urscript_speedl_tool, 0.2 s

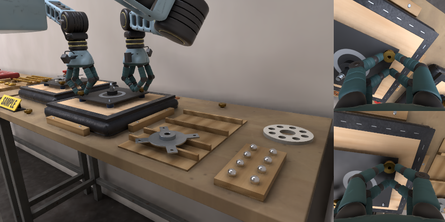R -104 166 813, 0 100 1, 88 0 -48, 18, tips 19 -16 130, 19 17 130, -19 5 126, -19 -5 126. L -293 168 819, 0 100 0, -98 1 21, 18, tips 19 16 130, 19 -17 130, -19 -5 127, -19 6 127. Base. Camera 255, -1 30 95, 100 3 0

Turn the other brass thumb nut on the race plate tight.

speedl(in_tool([-0.001, -0.003, 0.000, 0.00, 0.00, 0.13]), a=5) # right
rq_move(249) # right
set_thumb([0.000, 0.000, 0.000]) # right
set_index([0.000, 0.000, 0.000]) # right
set_middle([0.000, 0.000, 0.000]) # right
set_ring([0.000, 0.000, 0.000]) # right
speedl(in_tool([-0.001, -0.002, 0.000, -0.01, 0.01, 0.10]), a=5) # left
rq_move(249) # left
set_thumb([0.000, 0.000, 0.000]) # left
set_index([0.000, 0.000, 0.000]) # left
set_middle([0.000, 0.000, 0.000]) # left
set_ring([0.000, 0.000, 0.000]) # left
set_base([0.000, 0.000, 0.00])
